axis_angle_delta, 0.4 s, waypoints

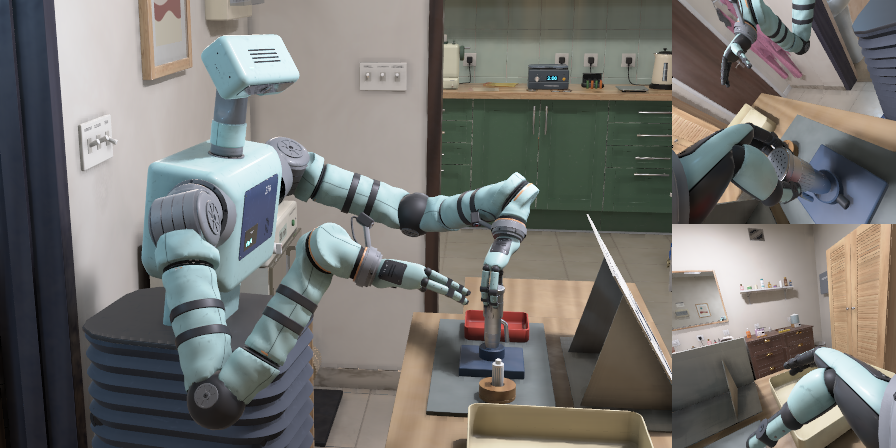R 489 -207 236, 57 62 -54, 78 -61 13, 81, tips 13 -10 103, 18 89 104, 3 90 105. L 543 54 144, -1 0 -100, 13 99 0, 27, tips 8 -20 104, 20 -58 105, 3 -59 105. Camera 726 -1706 729, -26 93 -24, 96 26 -1

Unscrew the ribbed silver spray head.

right position: 0.0 0.0 0.0; rotation: -0.73 -0.47 -0.51 0.1
left position: 0.1 -0.1 0.0; rotation: 0.01 0.00 1.00 41.0; gripper: 1.1; thumb: 1.1 -3.0 -1.2; index: -0.3 2.2 -0.8; middle: 0.1 1.4 -0.5
